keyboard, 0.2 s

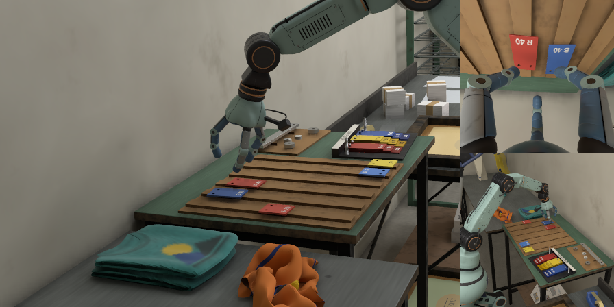R -22 478 1656, -29 95 12, -76 -15 -63, 65, tips 0 -41 146, 35 21 146, -35 20 147. Base. Camera 559, -2 27 96, 100 7 0

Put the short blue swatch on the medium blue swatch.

> a25 f10 s24
